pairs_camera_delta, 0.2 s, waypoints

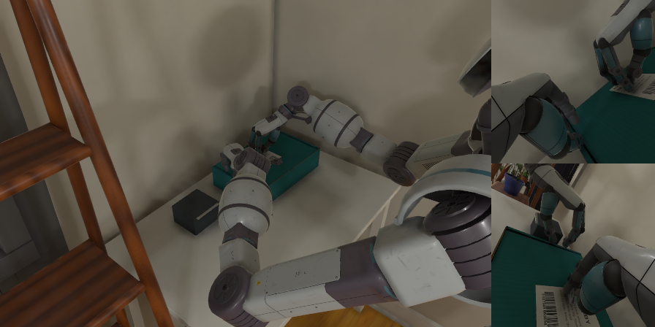R 55 -40 1579, -23 84 49, -90 2 -44, 0, tips 19 56 150, 32 63 154, 5 63 154. L -44 24 1477, -15 53 83, 44 79 -43, 16, tips 21 -40 153, 29 -76 155, 6 -76 154. Base. Camera 999, -1 -81 -58

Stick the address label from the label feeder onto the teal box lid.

R: position x=+12 y=+9 z=-8 rotation rx=-0.1 ry=-0.2 rz=+0.3 thumb thumb_x=+4 thumb_y=+14 thumb_z=-6 index index_x=-2 index_y=-14 index_z=-6 middle middle_x=+1 middle_y=-7 middle_z=-3 | L: position x=-1 y=+3 z=+3 rotation rx=+0.0 ry=+0.0 rz=-0.1 grip=+3 thumb thumb_x=-1 thumb_y=+3 thumb_z=+1 index index_x=+0 index_y=+0 index_z=+0 middle middle_x=+0 middle_y=+0 middle_z=+0 | base forward=+0 left=+0 turn_left=+0.0
